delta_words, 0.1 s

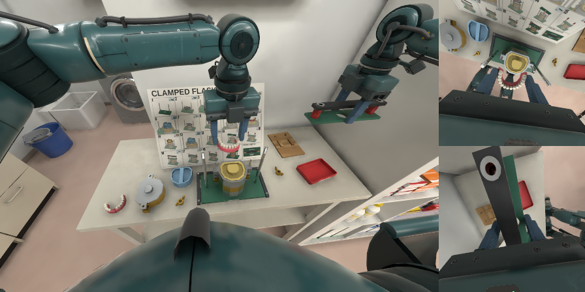R 371 256 386, 1 100 0, 11 0 -99, 52. L 22 263 289, -2 100 0, 98 2 19, 59. Base. Head -7 46. Camera 501, 0 72 70, 100 0 0

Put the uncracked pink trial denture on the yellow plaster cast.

R left 1 up 4 tipaway 0 close 12 L right 19 down 45 near 4 tipaway 1 cw 4 tipright 1 close 3 B500500500 E501500
